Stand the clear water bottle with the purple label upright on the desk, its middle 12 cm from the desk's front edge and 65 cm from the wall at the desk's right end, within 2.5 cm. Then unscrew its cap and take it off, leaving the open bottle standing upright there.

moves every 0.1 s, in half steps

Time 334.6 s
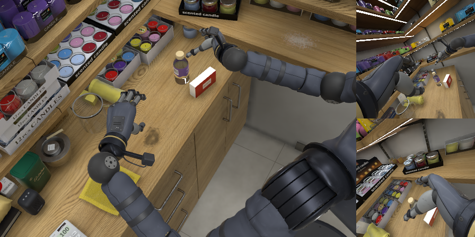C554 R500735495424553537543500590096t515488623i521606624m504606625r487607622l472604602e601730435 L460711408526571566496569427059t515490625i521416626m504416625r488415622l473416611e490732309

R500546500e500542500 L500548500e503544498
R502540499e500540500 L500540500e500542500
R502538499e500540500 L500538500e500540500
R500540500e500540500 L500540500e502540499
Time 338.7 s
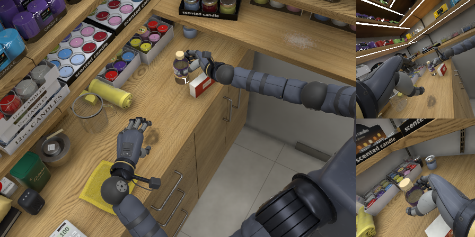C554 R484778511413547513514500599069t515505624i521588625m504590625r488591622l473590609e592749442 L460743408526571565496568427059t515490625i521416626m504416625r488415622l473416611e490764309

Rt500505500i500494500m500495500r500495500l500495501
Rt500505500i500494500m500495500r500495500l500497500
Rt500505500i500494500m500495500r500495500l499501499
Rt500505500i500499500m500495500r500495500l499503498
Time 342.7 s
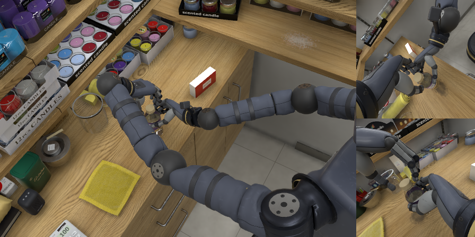C554 R458778450413547483481500598047t515517624i521578625m504580625r487578621l473586609e583744437 L457762450500600500423500436047t515485625i521422626m504423625r488422622l472422609e477725372

Lt500494499i500504499
L500502500t500499500i500501500
hold
Lt500501500
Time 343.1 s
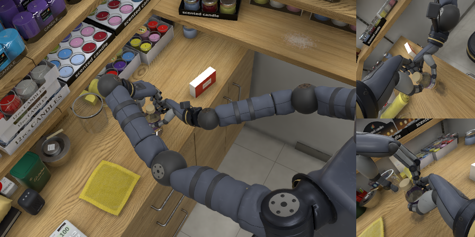C554 R458778450413547483481500598047t515517624i521578625m504580625r487578621l473586609e583744437 L457763450500600500423500436043t515482625i521424626m504424625r488423622l472421609e478726372

Lt500495500i500506500m500505500r500505500l500506500
hold
Lt500495500i500507500m500505500r500505500l500506500
Lt500496500i500506500m500505500r500505500l500506500
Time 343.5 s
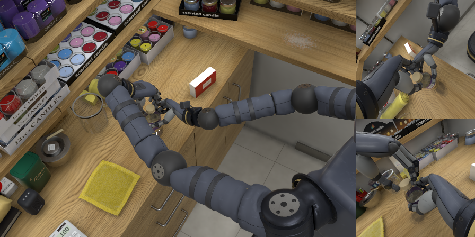C554 R458778450413547483481500598047t515517624i521578625m504580625r487578621l473586609e583744437 L457763450500600500423500436033t515478625i521430626m504429625r488429622l472427609e478726372

Lt500496500i500506500m500505500r500505500l500505500
Lt500496500i500501500m500505500r500505500l500505500
Lt500495500i500500499m500505500r500505500l500505500
Lt500496499i500506498m500502499r500507500l500506500
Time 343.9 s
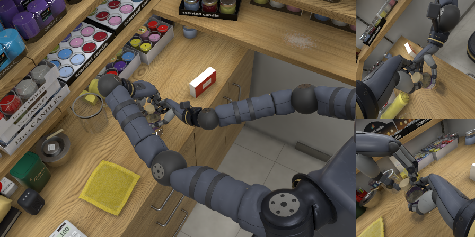C554 R457778450413547483481500598047t515516624i521578625m504580625r487578621l473586609e583744437 L457763450500600500423500436026t515474625i521432626m504434626r488435622l472434609e478726372

Lt501484496i499513497m500504498
Lt502476492i499517496m500507497
L500500500500490500500
L500500500500470500500t502476492i499517495m500508497r500501500l500501500
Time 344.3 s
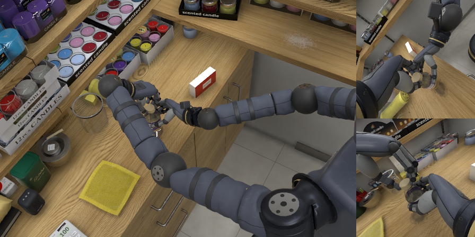C554 R458778450413547483481500598047t515517624i521578625m504580625r487578621l473586609e583744437 L457763450500600500425500434022t515472624i521434626m504434625r488440622l472438609e477727371

L500500500500446500500m501509497
L497500499500422500500t505473490i499519494m501510496r500501500
L497500499500408500500t509470488i499520493m501512496
L500500500500402500500t511468487m500513495
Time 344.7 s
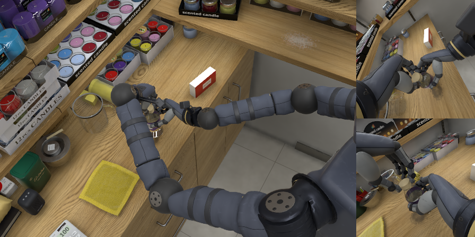C554 R457778450413547483480500598047t515517624i521578625m504580626r487578621l473586609e583744437 L457763450500600500478500403022t512471624i522435626m504434626r488441622l472439609e475738358

L500500500500400500500i498520493
L500500500500400500500i498521492
L501500502500402500500t504469487i498523492m501511496
L501500502500402500500
